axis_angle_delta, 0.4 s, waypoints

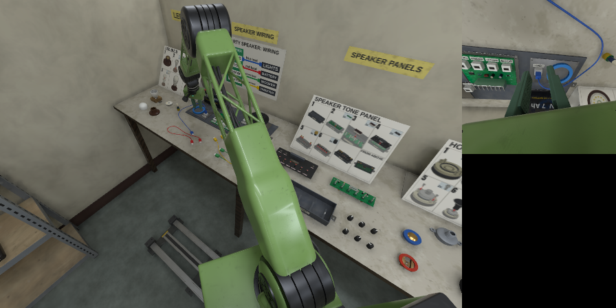R 1043 67 105, 13 -9 -99, 55 84 -1, 29. Base. Camera 16 171 785, 65 -20 -74, -29 -96 0

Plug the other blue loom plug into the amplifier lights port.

position: -3.1 3.1 1.3; rotation: 0.35 0.72 0.60 26.0
base: 0.0 0.0 0.0
